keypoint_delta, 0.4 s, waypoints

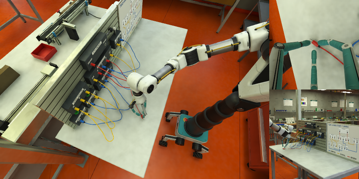R 64 857 291, 16 94 -30, -44 34 83, 24, tips 0 -18 200, 16 9 199, -17 9 199. Base. Camera 899, 2 87 49, 100 -2 0

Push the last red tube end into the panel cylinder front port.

R506530498492501501499498496t500501500i499500500m501499500
